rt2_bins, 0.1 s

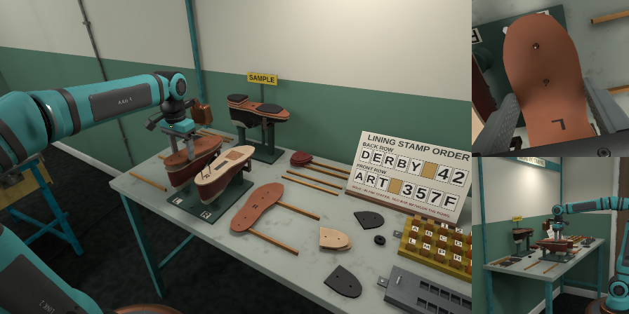R 518 -31 170, 1 0 -100, 25 97 0, 66. Camera -123 -499 611, 78 34 -52, 36 -93 -7

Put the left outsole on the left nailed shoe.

0 128 128 126 128 128 128 130
